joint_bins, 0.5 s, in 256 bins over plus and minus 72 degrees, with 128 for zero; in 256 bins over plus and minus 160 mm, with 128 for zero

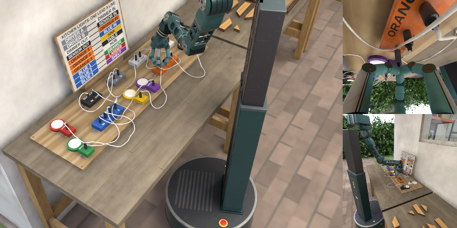R joints 60 22 70 33 -88 158, 333 -255 76, -8 58 -81, -87 35 34, 0, tips 0 -7 137, 6 3 137, -6 3 137. Torso joints 832. Base. Camera 56 1313 1346, 10 -70 -71, -99 -14 1

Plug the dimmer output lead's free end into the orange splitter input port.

121 109 164 113 144 125 54 128 128 128 128 128 128 128 128 128 128 128 128 128
